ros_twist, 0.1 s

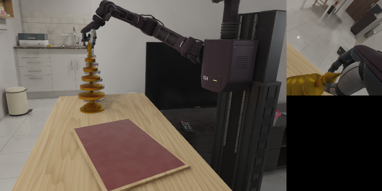R 590 -335 321, 0 0 -100, 99 -14 0, 10, tips 10 22 105, 17 52 106, 6 38 59, -8 35 53, -18 34 48. Base. Camera 763 722 372, -39 -88 -27, -92 40 2

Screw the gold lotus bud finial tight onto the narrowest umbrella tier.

twist: {linear: {x: 0.000, y: 0.000, z: 0.000}, angular: {x: 0.00, y: 0.00, z: 0.00}}
gripper: {position: 0.014}
thumb: {thumb_x: 0.005, thumb_y: -0.032, thumb_z: 0.000}
index: {index_x: 0.000, index_y: 0.032, index_z: 0.000}
middle: {middle_x: 0.000, middle_y: 0.000, middle_z: 0.000}
ring: {ring_x: 0.000, ring_y: 0.000, ring_z: 0.000}
little: {little_x: 0.000, little_y: 0.000, little_z: 0.000}
cmd_vel: {linear: {x: 0.000, y: 0.000}, angular: {z: 0.00}}
